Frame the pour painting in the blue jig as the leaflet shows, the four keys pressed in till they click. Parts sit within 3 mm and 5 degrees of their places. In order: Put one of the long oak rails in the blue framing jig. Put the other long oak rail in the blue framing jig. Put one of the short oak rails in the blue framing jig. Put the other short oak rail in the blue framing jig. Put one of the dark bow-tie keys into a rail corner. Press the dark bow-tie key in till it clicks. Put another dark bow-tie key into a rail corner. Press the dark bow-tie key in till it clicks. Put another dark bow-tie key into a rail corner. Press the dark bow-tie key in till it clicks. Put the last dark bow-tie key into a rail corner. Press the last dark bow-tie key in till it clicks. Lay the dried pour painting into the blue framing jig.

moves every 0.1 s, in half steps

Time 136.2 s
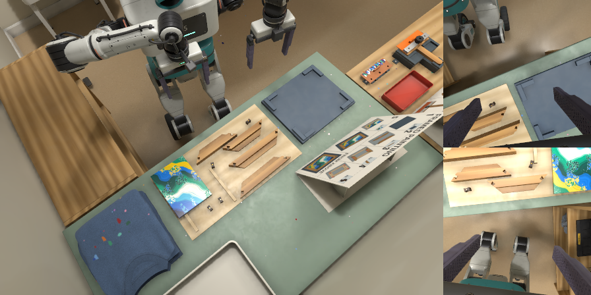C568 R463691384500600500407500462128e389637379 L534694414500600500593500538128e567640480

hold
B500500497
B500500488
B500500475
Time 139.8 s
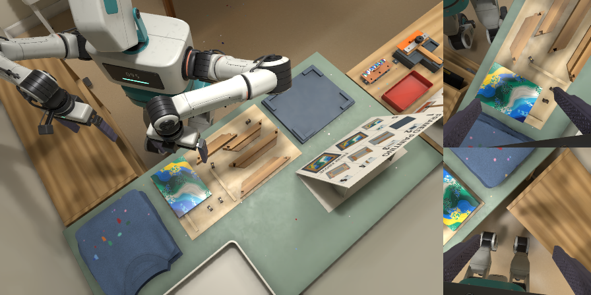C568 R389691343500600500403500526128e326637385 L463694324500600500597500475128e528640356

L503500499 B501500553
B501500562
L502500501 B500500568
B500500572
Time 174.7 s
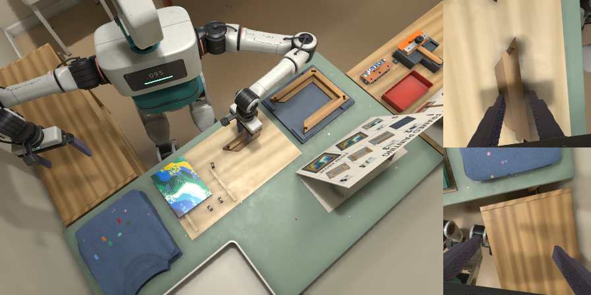C568 R359706328500600500404500473128e303672366 L512748363500600500440500580042e564685417

L500514500
L500506500
L500502500
hold
L500500500500500500460
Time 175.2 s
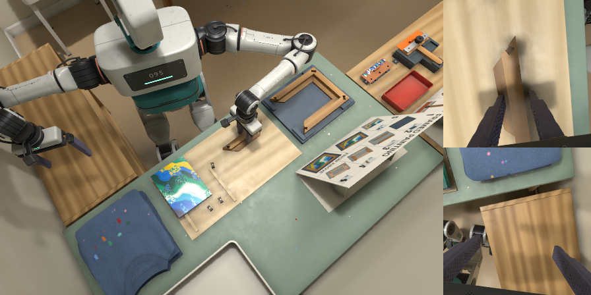C568 R359706328500600500404500473128e303672366 L512750363500600500440500580042e564686417

L500500500500500500460
L500500500500500500460
L500500500500500500466
hold
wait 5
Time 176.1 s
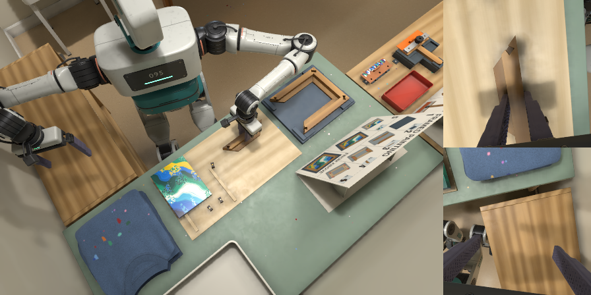C568 R359706328500600500404500473128e303672366 L512750363500600500440500580025e564686417

L500476500
L502448501
L510420504500490500500
L522410509500478500500
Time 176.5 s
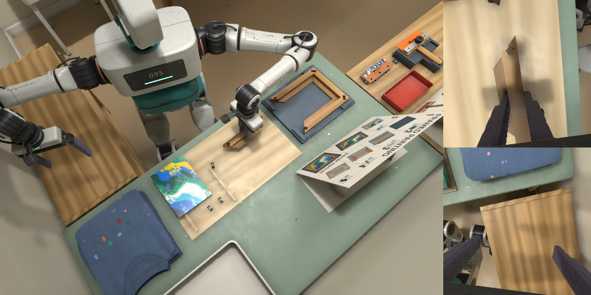C568 R359706328500600500404500473128e303672366 L513740363500600500438500579025e564682417

L542436519500460500500
L559472527502444501500
L568494531502436501500
L568500531501436498500
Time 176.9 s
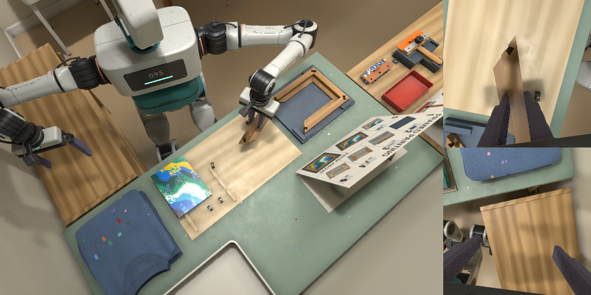C568 R359706328500600500404500473128e303672366 L525731369499600500413499549025e566681430

L568500531501436498500
L566498530501436498500
L566500530501436498500
L568500531501438498500
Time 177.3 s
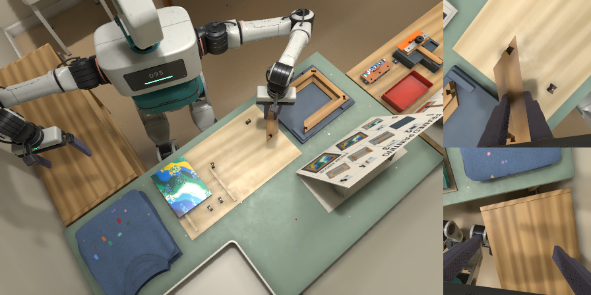C568 R359706328500600500404500473128e303672366 L539731375500600500400500502025e565682443

L568500531500438500500
L566500530500438500500
L563500528501440498500
L556504523501446498500
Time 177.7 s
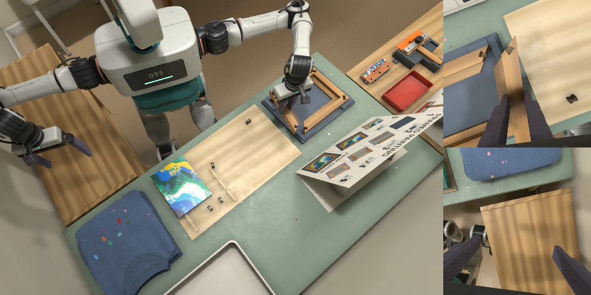C568 R359706328500600500404500473128e303672366 L554731382499600500410499456025e563682454

L539514517499464497500
L520522510499482497500
L507514504500492500500
L502504501500498500500
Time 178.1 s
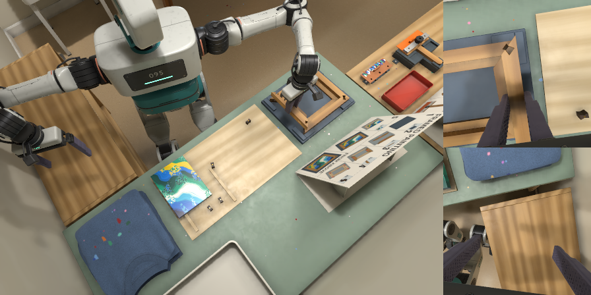C568 R359706328500600500404500473128e303672366 L560734384500600500420500440025e562682458

hold
hold
L497518498
L495538497
